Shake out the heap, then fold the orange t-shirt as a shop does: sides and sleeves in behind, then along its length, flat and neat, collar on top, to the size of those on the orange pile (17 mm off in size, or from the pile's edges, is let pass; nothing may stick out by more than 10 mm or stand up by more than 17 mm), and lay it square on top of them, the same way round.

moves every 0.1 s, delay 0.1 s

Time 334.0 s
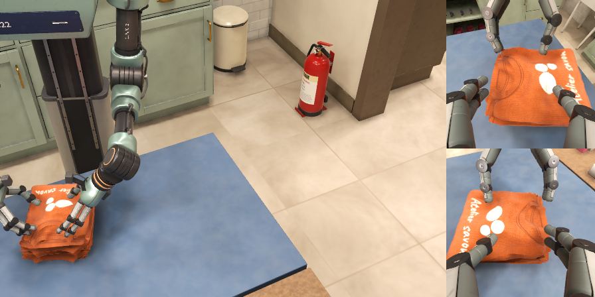C543 R377761460568573504509497400077t500453646i512546647m488548647e331709537 L401761463432573494492501600108t500563646i512439647m488438647e434709545

R500499500
Rt500503500i500496500m500496500 Lt500496500i500503500m500504500
R500498500501500500500t500511500i500489500m500489500 L501498499501500500500t500488500i500511500m500511500
R500497498502500500500i500489500m500488500 L501497498502500500500m500511500
R500496496503500500500t500511500i500488500m500488500 L502496496503500500500t500492500i500510500m500511500
R500495495504499500500t500512500i500488500m500488500 L502496495504499500500t500495500i500511500m500512500
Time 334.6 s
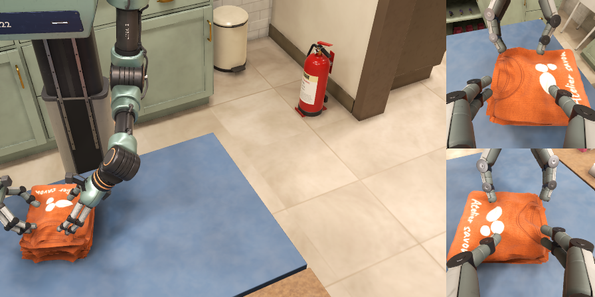C543 R377760459568573505509499400058t500462646i512537647m488538647e331709535 L401760462432573495492499600088t500553646i512448647m488448647e435709543

R500495494505500501500t500502500i500499500m500499500 L502495494504499500500t500496500i500511500m500512500
R500495494505500501500t500509498i500493499m500492499 L502495495504500500500t500495500i500511500m500512500
R500496494505500500500t500505499i500496499m500496499 L503495494504500500500t500493500i500511500m500512500
R500496494505500500500i500494500m500495500 L503496494505500501500t500492500i500512500m500512500
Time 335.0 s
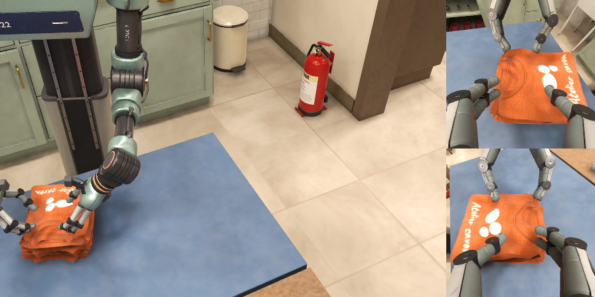C543 R377759457567573510509506401041t500471645i512529647m488530647e331709529 L402759459432573499491493599069t500547646i512460647m488462647e436709538

R500496494505500500500t500506499i500495499m500495499 L503496494505500501500t500491500i500512500m500512500
R500497494505500501500t500516495i500487497m500487497 L503497494505500500500t500490500i500506500m500505500
R500498494505500501500t500502500i500498500m500498500 L503498494505500500500t500488500i500506500m500504500
R500498494506500500500t500495502i500503501m500502501 L503498493505500500500t500488500m500502500
